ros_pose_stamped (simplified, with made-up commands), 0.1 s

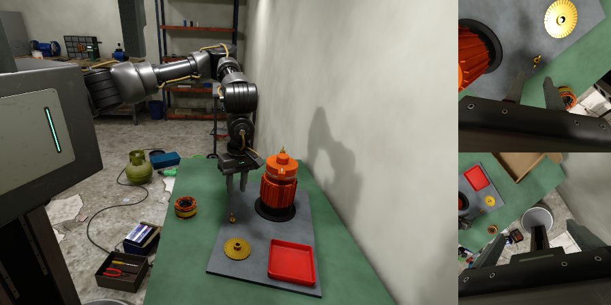R 452 -64 1354, 0 0 -100, 0 -100 0, 110. L 436 380 926, 0 0 -100, -69 -73 0, 34. Base. Camera 647 -216 1372, -33 83 -45, 92 39 4
right_pose: {position: {x: 0.4524, y: -0.0641, z: 1.3539}, orientation: {x: 1.000, y: 0.000, z: 0.000, w: 0.000}}
right_gripper: {position: 0.1100}
left_pose: {position: {x: 0.4358, y: 0.3798, z: 0.9257}, orientation: {x: 0.929, y: -0.370, z: 0.001, w: 0.000}}
left_gripper: {position: 0.0336}
base: {forward: 0.0000, left: 0.0000, turn_left: 0.000}

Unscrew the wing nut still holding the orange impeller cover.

right_pose: {position: {x: 0.4524, y: -0.0641, z: 1.3540}, orientation: {x: 1.000, y: 0.000, z: 0.000, w: 0.000}}
left_pose: {position: {x: 0.4476, y: 0.4035, z: 0.9865}, orientation: {x: 0.893, y: -0.450, z: -0.003, w: -0.001}}
